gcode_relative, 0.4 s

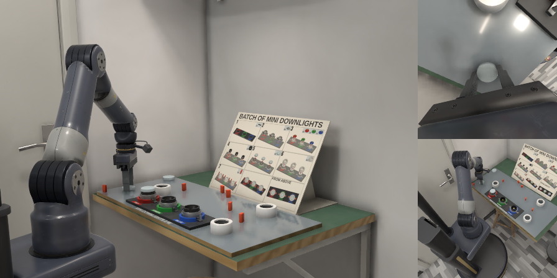R 484 205 28, 0 0 -100, -83 -55 1, 44. Base. Camera -649 -1051 453, 78 61 -16, 61 -79 -3

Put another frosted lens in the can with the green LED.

G91 G1 X-7.1 Y-20.7 Z36.5 A0.0 B0.0 C0.0 S34.8
